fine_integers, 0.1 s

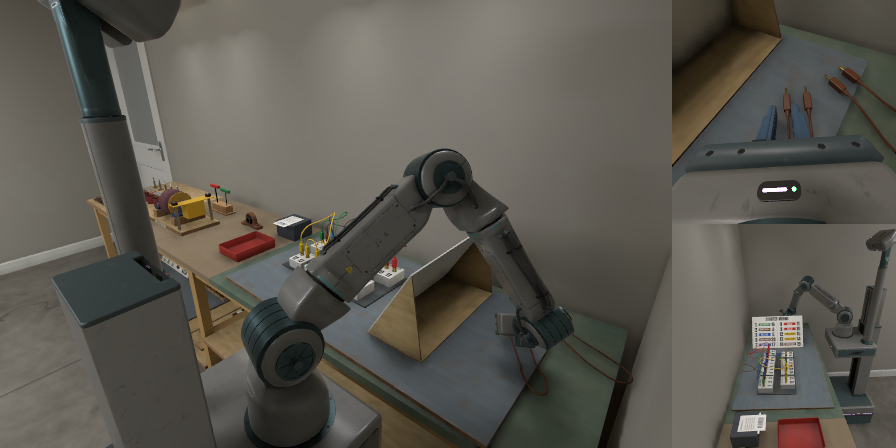R 599 -203 53, 66 43 -61, 54 -84 0, 20. Base. Camera -219 -409 629, 67 65 -36, 69 -72 -4
59928,-20313,5320,-25088,-7429,-12291,1988,0,0,0

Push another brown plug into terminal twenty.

60423,-20091,4959,-25080,-7383,-12387,1988,-4,0,0
